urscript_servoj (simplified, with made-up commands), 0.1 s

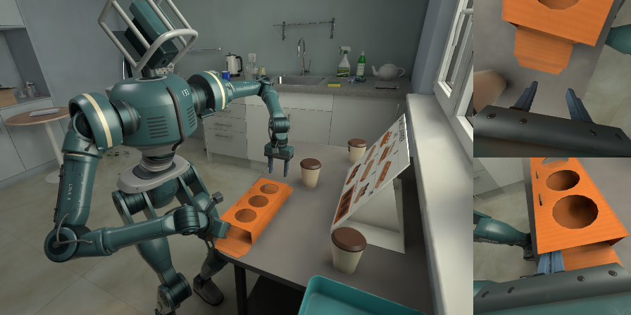R joints 23 34 -49 110 -103 67 -54, 338 -10 18, -12 73 -67, 98 18 1, 1. L joints 26 88 -51 129 -107 72 -35, 288 358 44, -2 0 -100, -98 -20 2, 56. Torso joints 354. Base. Camera 837 -448 589, -63 64 -44, 73 68 -5
right: servoj([0.4089, 0.5854, -0.8483, 1.9136, -1.8056, 1.1708, -0.9433])
right: rq_move(252)
left: servoj([0.4547, 1.5388, -0.8948, 2.2520, -1.8660, 1.2642, -0.6175])
left: rq_move(126)
set_torso([0.354])
set_base([0.000, 0.000, 0.0000])

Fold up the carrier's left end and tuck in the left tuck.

right: servoj([0.4149, 0.5795, -0.8435, 1.8860, -1.7596, 1.1834, -0.9847])
right: rq_move(255)
set_base([0.000, 0.000, 0.0001])
